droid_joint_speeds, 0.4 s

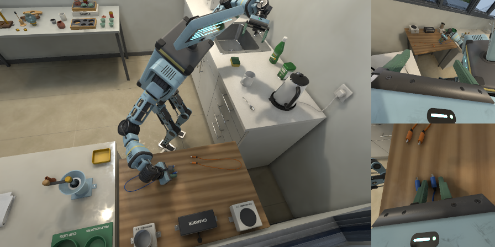R joints 1 50 46 88 -86 92 -78, 332 -586 16, 40 52 -75, 79 -61 1, 27. L joints 10 118 43 105 -3 61 -54, 414 199 494, 9 -92 -39, -99 -13 8, 110. Torso joints 405. Base. Camera 491 -896 1044, -21 53 -82, 89 46 7

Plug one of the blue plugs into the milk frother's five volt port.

[0.00, 0.00, 0.00, -0.01, 0.00, 0.00, 0.00, 1.00, 0.00, 0.00, 0.00, 0.00, 0.00, 0.00, 0.00, 0.00, 0.000, 0.000, 0.000, 0.000]
